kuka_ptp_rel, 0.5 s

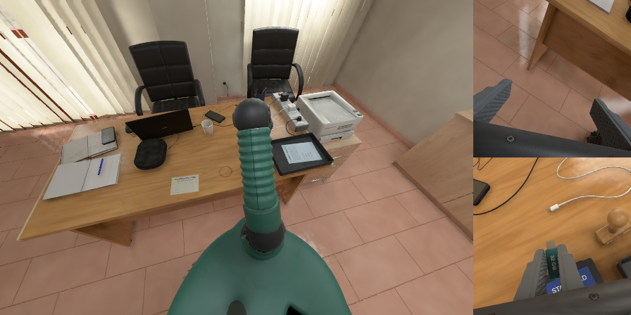R joints 43 38 -27 107 94 23 91, 358 -702 104, 42 -46 -78, -81 -58 -9, 17. L joints 73 28 -3 106 49 75 58, 333 500 192, 63 -42 -66, -42 -89 17, 110. Torso joints 543. Base. Head -58 53. Camera 72 -63 772, 32 -52 -80, -85 -53 0

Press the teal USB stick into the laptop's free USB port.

R: PTP_REL {A1 17.75, A2 4.39, A3 -1.38, A4 -9.79, A5 -11.47, A6 28.02, A7 -21.92}
R: GRIP(0.0)
L: PTP_REL {A1 -0.06, A2 0.09, A3 0.02, A4 -0.09, A5 0.01, A6 -0.05, A7 0.08}
